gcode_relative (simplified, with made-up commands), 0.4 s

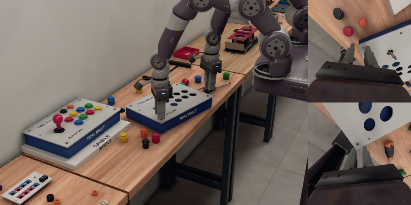R 363 11 103, 0 0 -100, 83 -56 0, 20. L 433 328 96, 0 0 -100, 67 -74 0, 32. Base. Camera -302 1646 893, 45 -78 -44, -87 -50 -1

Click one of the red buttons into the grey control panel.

T1 G91 G1 X-13.0 Y-52.8 Z36.7 A0.2 B0.2 C15.7 S19.8
T2 G91 G1 X-9.8 Y43.9 Z-29.4 A-0.1 B-0.2 C14.4 S31.8
